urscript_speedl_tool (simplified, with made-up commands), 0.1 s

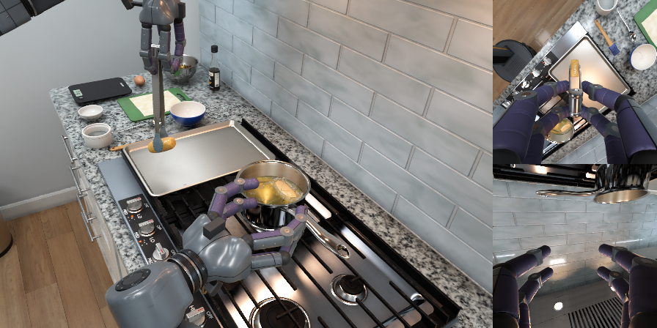R 63 461 522, 67 2 74, -74 0 67, 83, tips 22 -51 176, 22 51 176, -22 51 176, -22 -51 176. L -183 387 943, -4 100 1, 24 0 97, 15, tips 22 17 177, 22 -17 176, -22 -6 171, -22 7 170. Camera 744, 2 58 82, 100 -4 0

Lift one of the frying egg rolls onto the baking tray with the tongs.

right: speedl(in_tool([0.000, 0.000, 0.000, 0.00, 0.00, 0.00]), a=5)
right: rq_move(116)
right: set_thumb([0.000, 0.000, 0.000])
right: set_index([0.000, 0.000, 0.000])
right: set_middle([0.000, 0.000, 0.000])
right: set_ring([0.000, 0.000, 0.000])
left: speedl(in_tool([0.131, 0.035, 0.066, -0.01, -0.03, 0.30]), a=5)
left: rq_move(254)
left: set_thumb([0.000, 0.000, 0.000])
left: set_index([0.000, 0.000, 0.000])
left: set_middle([0.000, 0.000, 0.000])
left: set_ring([0.000, 0.000, 0.000])
